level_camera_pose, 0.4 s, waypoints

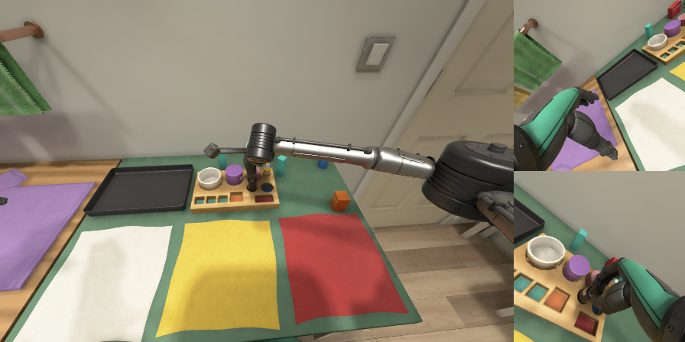R -11 408 406, 1 100 3, -9 -3 100, 13, tips 15 32 124, 24 60 125, 6 61 125, -10 42 56, -22 42 51. L -453 272 142, -1 100 -1, 9 -1 -100, 96, tips 15 12 123, 21 -106 124, 4 -106 125, -13 -107 122, -28 -104 102. Base. Head -5 36. Camera 1282, 1 70 72, 100 -1 0
R497602352501600503491497600013t500500500i500500500m500500500r500500500l500500500 L387568286499600499509499400096t500500500i500500500m500500500r500500500l500500500 B500500500 E500500

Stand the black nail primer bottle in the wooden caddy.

R497605352501600503491497600000t500512496i499496499m500493497r500500501 L387568285
